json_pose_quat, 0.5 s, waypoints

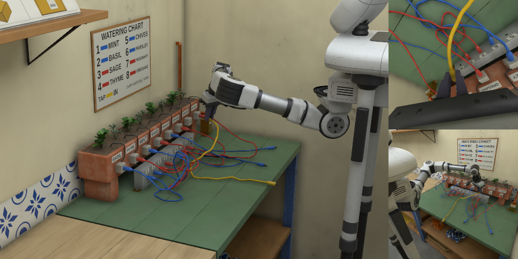R 783 -212 177, 29 -15 -95, 45 89 0, 12. Base. Camera -127 1947 928, 39 -86 -33, -91 -41 1
{"arm": {"position": [0.783, -0.212, 0.177], "rotation": [0.161, 0.228, 0.959, -0.040], "gripper": 0.012}, "base": [0.000, 0.000, 0.000]}

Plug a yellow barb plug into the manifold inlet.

{"arm": {"position": [0.815, -0.220, 0.057], "rotation": [0.172, -0.002, 0.985, 0.008], "gripper": 0.000}}
